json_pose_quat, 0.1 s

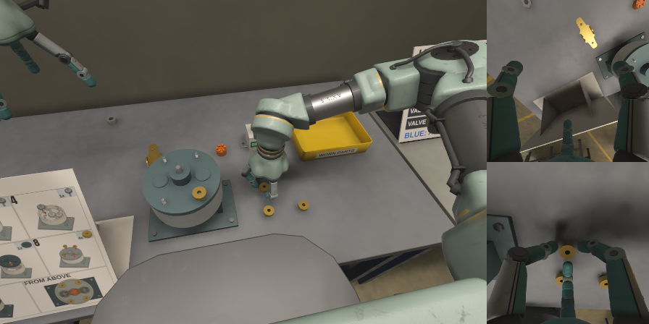R 428 -135 24, 0 0 -100, -42 -91 0, 35, tips 0 -26 146, 22 13 146, -22 13 146. L 555 287 308, 0 0 -100, 0 -100 0, 142, tips 0 82 147, 71 -41 147, -71 -41 147. Camera 101 -13 575, 60 -11 -79, -18 -98 0
{"right": {"position": [0.428, -0.135, 0.024], "rotation": [0.001, -0.976, 0.217, -0.001], "gripper": 0.035, "thumb": [0.000, -0.026, 0.146], "index": [0.022, 0.013, 0.146], "middle": [-0.022, 0.013, 0.146]}, "left": {"position": [0.555, 0.287, 0.308], "rotation": [0.000, 1.000, 0.000, -0.001], "gripper": 0.142, "thumb": [0.000, 0.082, 0.147], "index": [0.071, -0.041, 0.147], "middle": [-0.071, -0.041, 0.147]}}

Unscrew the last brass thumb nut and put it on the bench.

{"right": {"position": [0.427, -0.134, 0.078], "rotation": [0.001, -0.955, 0.297, -0.001], "gripper": 0.036, "index": [0.023, 0.013, 0.147], "middle": [-0.022, 0.012, 0.146]}, "left": {"position": [0.554, 0.287, 0.308], "rotation": [0.000, 1.000, 0.000, 0.000]}}
